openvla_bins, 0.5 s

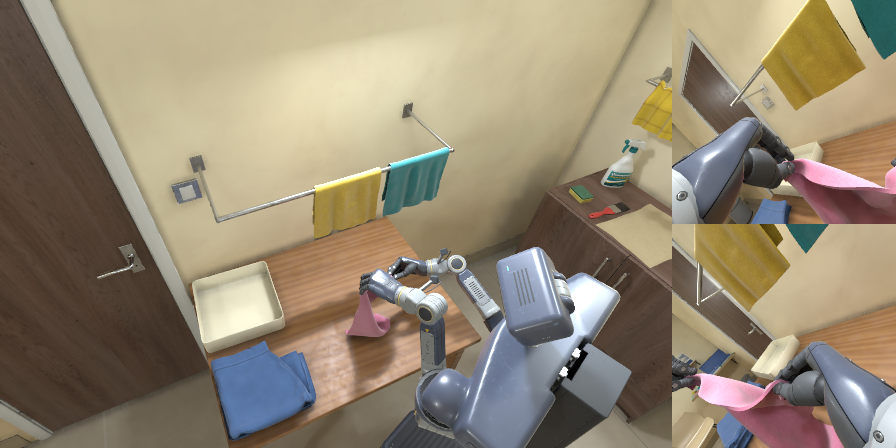R 192 191 1405, -77 56 -30, -62 -56 55, 0, tips 17 42 125, 21 54 127, 4 50 127, -13 47 121, -28 49 109. L 102 191 1250, -45 29 84, 63 78 7, 1, tips 16 -38 124, 22 -53 126, 4 -54 126, -12 -47 122, -28 -49 109. Base. Camera 2159, 0 -70 -72

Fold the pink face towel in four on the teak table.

130 130 131 128 128 128 0 128 128 128 128 128 128 128 128 128 128 128 128 128 128 128 128 128 128 128 128 128 0 128 128 128 128 128 128 128 128 128 128 128 128 128 128 128 128 128 128
